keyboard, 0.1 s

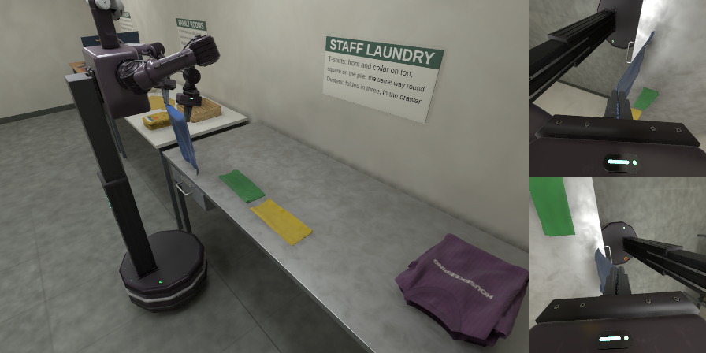R -401 542 1394, -24 96 -17, -77 -29 -56, 2. L -564 523 1629, 6 84 -53, 77 30 56, 2. Base. Camera 1693, -2 54 84, 100 4 0

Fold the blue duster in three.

R> a9 s6 k1 j1 z2 L> a9 s6 k1 j1 z2
